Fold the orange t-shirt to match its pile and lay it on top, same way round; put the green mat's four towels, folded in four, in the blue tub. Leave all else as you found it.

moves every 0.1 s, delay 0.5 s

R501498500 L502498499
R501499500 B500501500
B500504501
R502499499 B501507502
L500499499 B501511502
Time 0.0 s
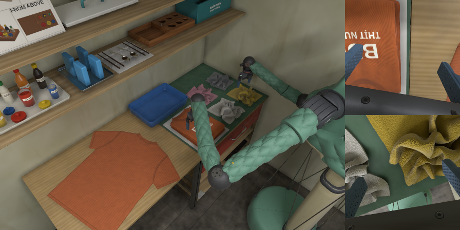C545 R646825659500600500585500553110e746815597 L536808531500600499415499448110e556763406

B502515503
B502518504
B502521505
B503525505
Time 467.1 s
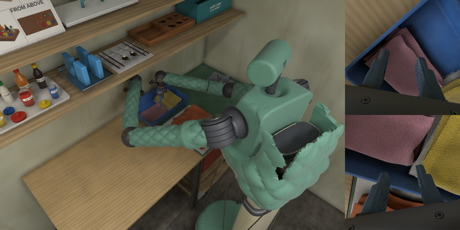C545 R486827621500600500523500597039e609782589 L441826611500600500516500599039e447773483

B512476436
B511478442
B510481449
B508484458
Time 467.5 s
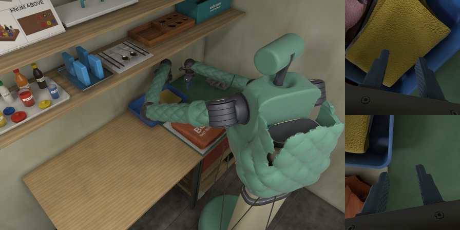C545 R540827658500600500545500589039e652782597 L494826658500600500539500592039e469773532

B506488469
B505492477
B503496486
hold
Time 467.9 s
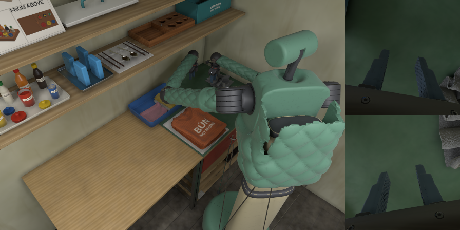C545 R596827679500600500564500577039e695782595 L552826689500600500558500581039e502773575

hold
hold
hold
hold
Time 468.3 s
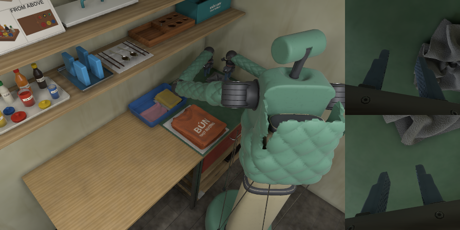C545 R618827684500600500570500572039e707782593 L575825697500600500564500576039e513773585

R501501499500499500500 L502501501500501500500
R498505498 L500505504
R495510498501497500500 L499510509501503500500
R493515498502496499500 L499514512502505499500
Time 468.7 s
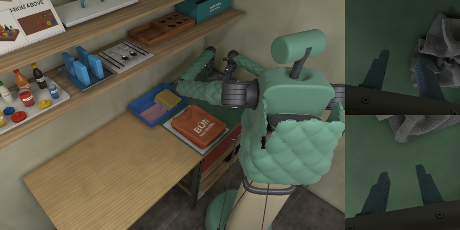C545 R620827684500600500570500571039e708782593 L577826698500600500565500576039e515773586

R492518498502495499500 L499517514501505499500
R491519497501495499500 L499519516501505499500
R492518498501495500500 L501518516502505499500
R492518498502495500500 L500518515502505499500
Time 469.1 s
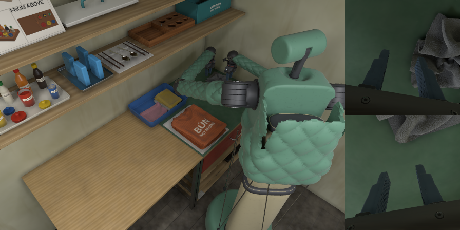C545 R619829684500600500569500572039e707782592 L577828700500600500566500575039e517773587

R492518498502495499500 L500517515502505499500
R493516497501495499497 L500515514502505499497
R494512498501497500500 L499511510
R497507498501498500500 L500507506501502500500
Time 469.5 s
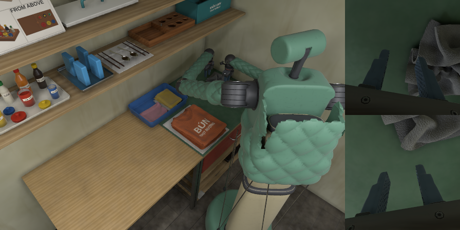C545 R615837683502600502564498577039e704784591 L576836706502600501572498569039e522774590

R499502498
hold
R501498499
hold
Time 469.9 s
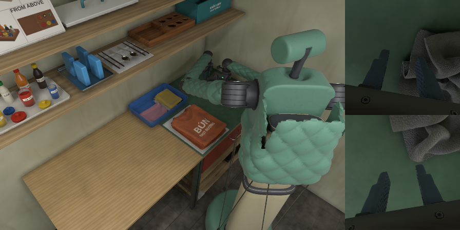C545 R612845683503600504558496581039e700785591 L576844713504600503577495564036e528774593

hold
hold
hold
hold
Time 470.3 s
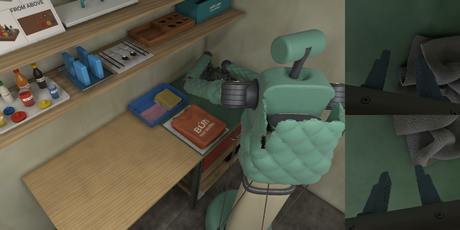C545 R611847683503600504557495582036e700785590 L576846715504600503578495563036e529774593

R502498499
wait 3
R500501498 L500501499
R498504497 L499505499
R497508495 L498510499500501500500
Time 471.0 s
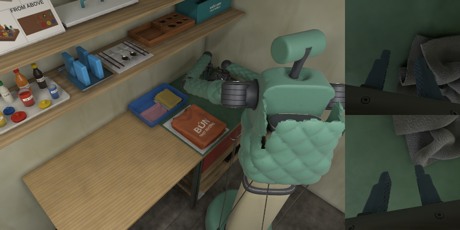C545 R611847683503600504557495582036e700785590 L576846715504600503577495563036e529774593

R496512494 L497514499
R497515494500499500500 L497516499500502500500
R499514496 L498516500
R501513499500499500500 L500514500500501500500
R502511501 L502512501
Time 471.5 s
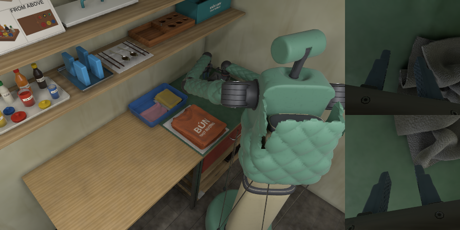C545 R610849682503600504557495582036e699786590 L575848715504600503578495563036e530775593

R504509503 L505508503
R506505506 L508504504
R507502508 L510501505
R507501509 L508499505
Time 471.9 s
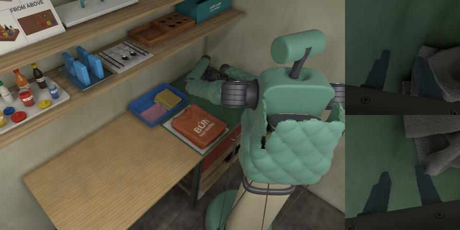C545 R609856681503600504556495583036e697788588 L574856715504600503579495561036e533776593

R506498508 L509498505
R506497507 L508498504501501500497
R504497505 L506497502
R503497502 L503497500
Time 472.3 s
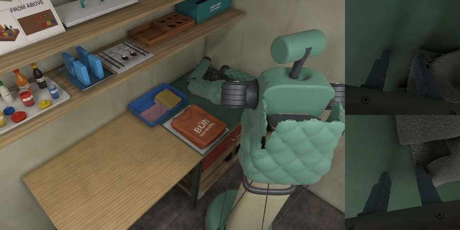C545 R611859683503600504556495583036e696788588 L576859717504600503579495561036e537777595

R502498500
hold
hold
hold
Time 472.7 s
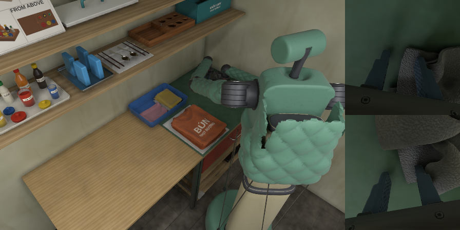C545 R613860687503600504556495583036e695787589 L579860720504600503580495560034e542776597

hold
L501497499
hold
hold
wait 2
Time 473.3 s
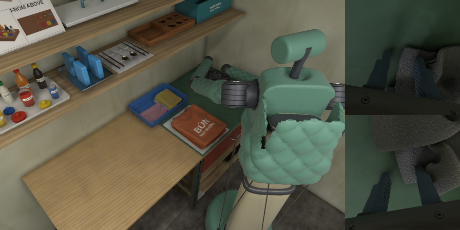C545 R614860688503600504556495583036e695786590 L579860720504600503580494560033e543775597

hold
L503497499
L504497499
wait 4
R501499499 L501498498
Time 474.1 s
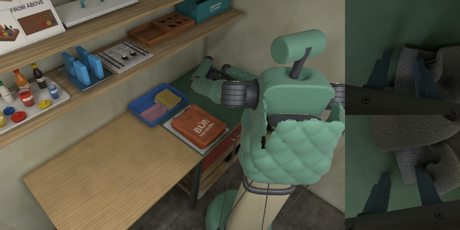C545 R613860688503600504556495583036e695786590 L580859720504600503580494560033e543775598

R501500499 L501500498
R501501499 L501501498
R500501499 L501501498
R501501499 L501501499
R501501498 L501501499
R501502498 L501501498
R501502499500500500497
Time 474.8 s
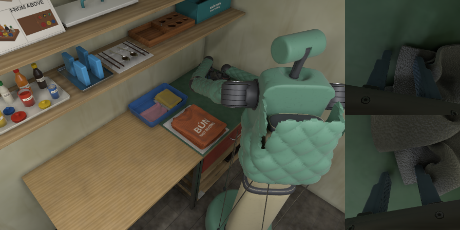C545 R614860688503600504556495583036e695786590 L580860720504600503580494560033e544776598

R501502499
R501502499500500500495 L501501498499500500496
hold
R500501497499500500494 L501501498500500501492
